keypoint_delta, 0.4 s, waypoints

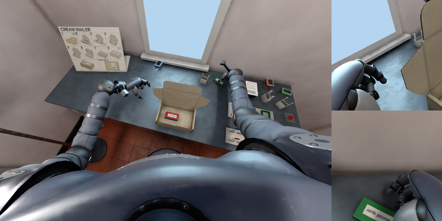R 425 689 594, -21 95 25, 73 -2 68, 47, tips 16 4 124, 15 89 125, 6 44 74, -10 40 66, -21 39 60. L -123 577 398, 44 90 1, -50 25 -83, 48, tips 15 -4 124, 15 -90 125, 6 -44 74, -10 -40 66, -21 -39 59. Base. Camera 1497, 0 90 43, 100 0 0

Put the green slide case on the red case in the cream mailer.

R496515502506500505503501495t500500500i500500500m500500499r500500500l500500500 L500500500498501495502498503t500500500i500500500m500500500r500500500l500500500 B500500500
